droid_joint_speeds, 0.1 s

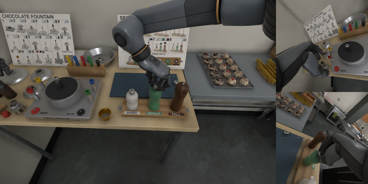R joints 116 36 -111 81 -64 104 -16, 488 -73 1027, -1 -1 -100, -35 -94 1, 16, tips 17 30 124, 25 62 125, 6 63 124, -14 43 56. L joints 55 134 -57 117 -81 53 -142, 443 445 1106, 0 1 -100, -89 -46 0, 56, tips 17 -10 124, 27 -83 125, 6 -83 124, -13 -40 66. Torso joints 641. Base. Head 0 49. Camera 128 0 1394, 66 0 -75, 0 -100 0

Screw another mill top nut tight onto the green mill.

[-0.22, -0.03, -0.03, -0.43, 0.63, 0.19, 1.01, 0.98, 0.000, 0.000, 0.000, 0.000, 0.000, 0.000, 0.000, 0.000, 0.000, 0.000, 0.000, 0.000, 0.01, 0.02, -0.01, 0.01, 0.01, -0.01, -0.01, 0.42, 0.000, 0.000, 0.000, 0.000, 0.000, 0.000, 0.000, 0.000, 0.000, 0.000, 0.000, 0.000, 0.000, 0.000, 0.000, 0.00, 0.00, 0.00]
